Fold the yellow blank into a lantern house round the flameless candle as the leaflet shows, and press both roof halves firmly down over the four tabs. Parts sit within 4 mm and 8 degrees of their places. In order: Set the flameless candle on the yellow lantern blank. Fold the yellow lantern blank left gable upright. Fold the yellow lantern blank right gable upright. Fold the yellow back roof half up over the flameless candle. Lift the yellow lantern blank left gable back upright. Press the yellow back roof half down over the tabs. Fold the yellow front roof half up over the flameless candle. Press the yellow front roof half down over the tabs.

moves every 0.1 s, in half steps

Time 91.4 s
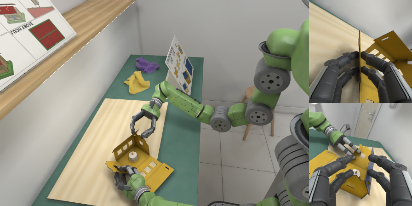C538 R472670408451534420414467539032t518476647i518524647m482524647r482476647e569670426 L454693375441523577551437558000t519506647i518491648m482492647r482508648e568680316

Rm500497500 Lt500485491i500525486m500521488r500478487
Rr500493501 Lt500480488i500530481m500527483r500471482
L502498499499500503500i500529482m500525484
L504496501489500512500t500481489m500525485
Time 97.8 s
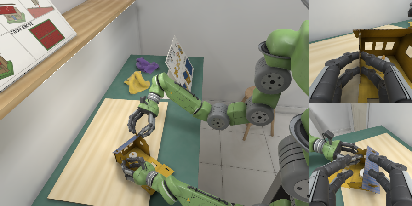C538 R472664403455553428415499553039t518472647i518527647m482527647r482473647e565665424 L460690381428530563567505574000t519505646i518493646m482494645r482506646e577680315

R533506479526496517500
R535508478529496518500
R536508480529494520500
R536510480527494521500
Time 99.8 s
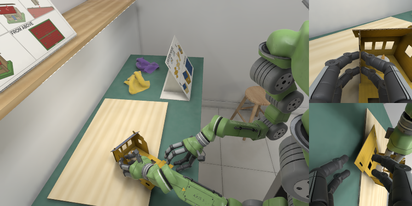C538 R509691382424560476438421499048t518468647i518532647m482532647r482468646e626679419 L458688382432543559568506573000t519505646i518493646m482494645r482506646e571678317

hold
L502498499t499482490i500529482
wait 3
L503498501
hold
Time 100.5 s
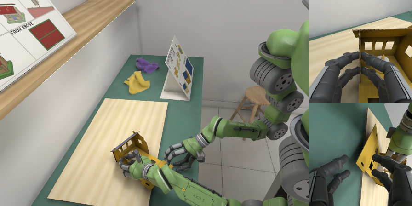C538 R508692382424560476438421499048t518468647i518532647m482532647r482468646e626679419 L458687382432543559568506573000t518505646i518493646m482494645r482506646e571678318

hold
hold
R488500487500498500500
R475500474
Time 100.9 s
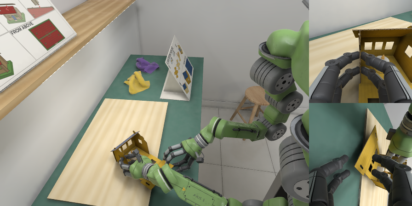C538 R507692381424560476438421499048t518468647i518532647m482532647r482468646e624679419 L458687382432543559568506573000t518505646i518493646m482494645r482506646e571678318

R472500471 L501502497503500501500
R477502474 L503504497504500505500
R486500483 L505504496504500507500
L507504496504500505500
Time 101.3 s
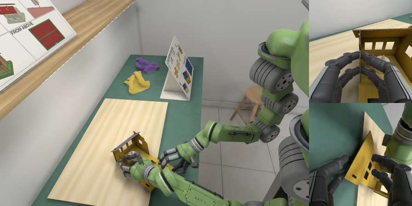C538 R502692376424560476438421499048t518468647i518532647m482532647r482468646e617681417 L459688382431539561567506574000t518505646i518493646m482494645r482506646e572679317

L506502498503500503500
hold
hold
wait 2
Lt500499498i500510495m500503498r500492496
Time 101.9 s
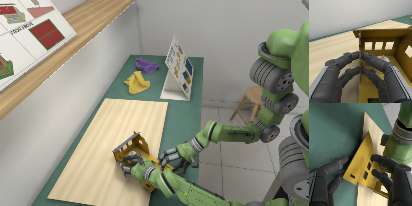C538 R502692376424560475438421499048t518468647i518532647m482532647r482468646e617681417 L459688382430538561567506574000t518505646i518493646m482494645r482506646e573679316

Lt500507498i500495499m500495499r500505499
hold
Lt500507498m500495499r500505499
Lt500507501i500493500m500492501r500506500
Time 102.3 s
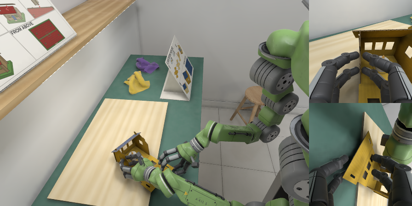C538 R502692376424560475438421499048t518468647i518532647m482532647r482468646e617681417 L459688382430538561567506574007t518512644i518489645m482490644r482511645e573679316

Lt500505502i500493501m500492502r500507501
hold
Lt500501502i500497501r500503501
Lt500501501
hold
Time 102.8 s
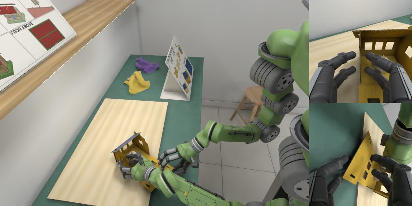C538 R502692376424560475438421499048t518468647i518532647m482532647r482468646e617681417 L459688382430538561567506574019t518517646i518482646m482482646r482517646e573679316

hold
L520488483t500499500i500501500
L538476467498502501500t500494498i500508497m500508497r500492497
L534464468487514498500t500498500i500502500m500501500r500499500
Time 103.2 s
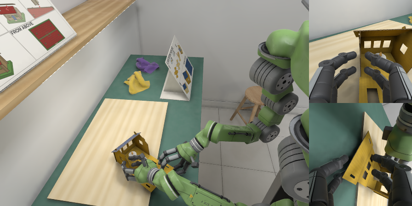C538 R502693376424560475438421499048t518468647i518532647m482532647r482468646e617681417 L463686378431538561568506573016t518516646i518484646m482484646r482516646e577679315

L521456479474528496500t500497499i500505499m500505499r500495499
L502452493465538494500t500491496i500514495m500513495r500487495
L490452503460542494500t500500501i500500501m500499500r500501500
L485452507458544492500t500495499i500507498m500507498r500493498
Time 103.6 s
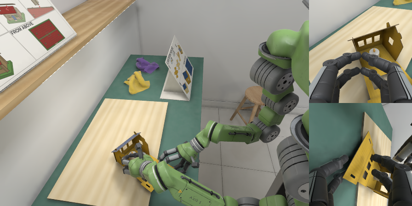C538 R502692376424560476438421499048t518468647i518532647m482532647r482468646e617681417 L465676377451558565586520546003t518511645i518492644m482491644r482509644e565674318

L485452507458546492500t500505503i500492504m500493504r500507504
L488452508458546492500i500494502
L488454510456544493500
L489460512456544495500
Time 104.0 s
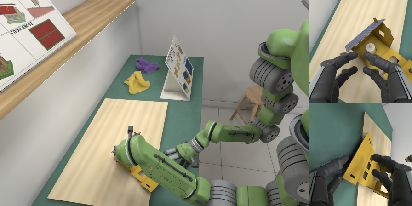C538 R502692376424560476438421499048t518468647i518532647m482532647r482468646e617681418 L462667378476580555597524507011t518514647i518486646m482486647r482514647e543659324

L489468518458544494500m500499500
L487480525458544492500e428420552
L487490531456544493500e434424558
Re497506499 L486496536456544495500e446422563
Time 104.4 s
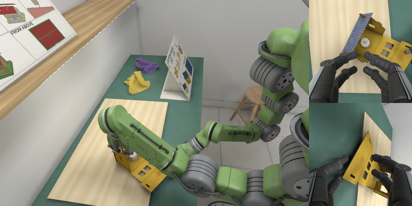C538 R502692376424560476438421499048t518468647i518532647m482532647r482468646e618680418 L459664384495595531594515468012t518514647i518486647m482486647r482514647e527642335

Re495510497 L485500538459542496500e455414564
L487500540458542494500e461410569
Re497500499 L489500537461542496500e463418570
L493512530470534497500
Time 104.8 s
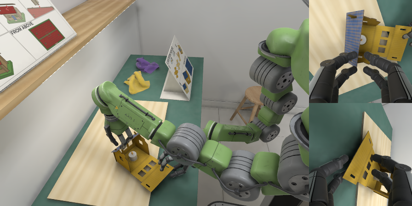C538 R502692376424560476438421499048t518468647i518532647m482532647r482468646e617681418 L456665391505600505581499441012t518514647i518486647m482485647r482514647e518623350

L496522520479522498500
L499512509490510501500
L502504499
L501500496501500502500
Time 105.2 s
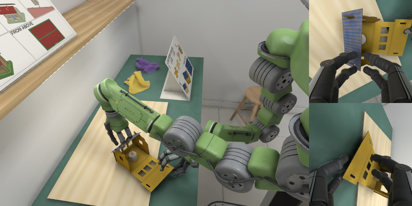C538 R502692376424560475438421499048t518468647i518532647m482532647r482468646e617681418 L456668393506600494574492433012t518514647i518486647m482485647r482514647e516620355

hold
hold
L501510497t500497500i500503500m500503500r500497500
L503518497502500499500t500494500i500505500m500505500r500494500
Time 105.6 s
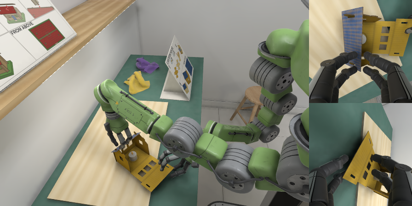C538 R502692376424560475438421499048t518468647i518532647m482532647r482468646e617681418 L455669393506600494574492433010t518513647i518487647m482487647r482513647e515621355

L503516497i500505500m500505500
L503510497503500501500t500494500i500505500m500505500r500494500
L505508494503500503500t500495500i500505500m500505500r500494500
L508506493504500505500i500505500m500505500
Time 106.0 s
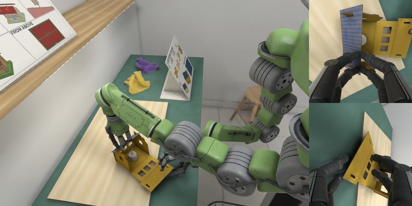C538 R502692376424560475438421499048t518468647i518532647m482532647r482468646e617681418 L456672393504600496574494433000t518506647i518492647m482492647r482507647e516625354

L510506493504500507500t500494497i500509496m500509496r500491496
R502496499 L510510493504500505500
R499482504492506500500 L506510494505500503500
R495468510481514500500 L505510496503500503500
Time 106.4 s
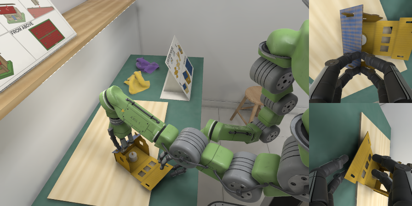C538 R502690377423559475438421504048t518468647i518532647m482532647r482468647e617681417 L457672391500600500574500433000t518505646i518493646m482493646r482507647e519629352

R492464513477516501500
R492464513475516501500
R492466513475516501500r500501500
R490466516477514501500
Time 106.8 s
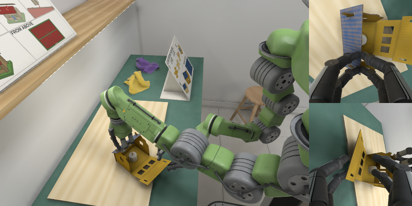C538 R500683379420554474440423524048t518468647i518532647m482532647r482467647e617681416 L457672391499600500574500433000t518505646i518493646m482493646r482507647e520631352

R488466516477510499500
R486468517477508499500r500502500
R485470517477506499500
R485474519476504497500
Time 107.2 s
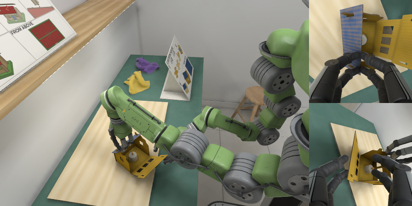C538 R497676384419550469441431543048t518468647i518532647m482532647r482467647e615681413 L457672391499600500574500433000t518505646i518493646m482493646r482507647e520630352

R483474520476504497500r500502500
R479476521476504497500
R477480522475500493500r500503500
R478482524474494491500
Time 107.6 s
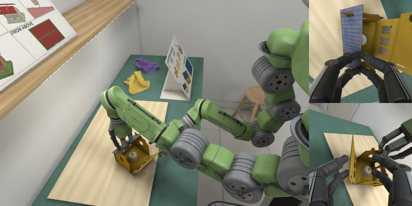C538 R492671388421546460439443555048t518468647i518532647m482532647r482468647e609681411 L457672391499600500574500433000t518505646i518493646m482493646r482507647e520631352

R476484524474492491500
R474486525474492491500
R472488524476492489500
R472488524476492489500r500501499
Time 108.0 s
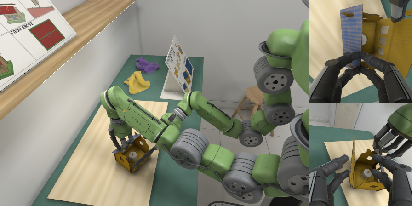C538 R487668393426544448433457560048t518468647i518532647m482532647r482469647e598680411 L457672391499600500574500433000t518505646i518493646m482493646r482507647e520631352

R469492522476490484500
R467494521477486480500
R467498521478484477500
R467500521480484477500r500500501
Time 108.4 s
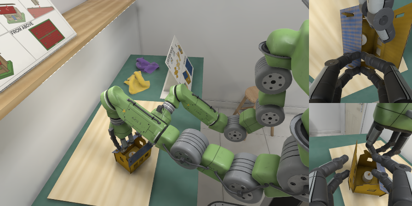C538 R480667398440543432421482558048t518468647i518532647m482532647r482469646e583677417 L457672392499600500574500433000t518505646i518493646m482493646r482507647e520631352

R467502521481486474500r500499500e425478534
R466502519483486474500e427474534
R473502513489488478500e441474527
R480502504490490482500r500501500e457478518
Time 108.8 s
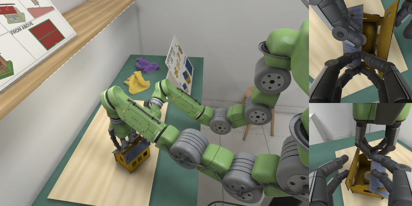C538 R473668401455544422414503551048t518468647i518532647m482532647r482467646e568672423 L457672392499600500574500433000t518505646i518493646m482493646r482507647e520630352

R488506502490494480500e466484513
R492508502489500478500r500502500 L503508497
R496504501493502485500 L503502497
Rr500503500 L503492497
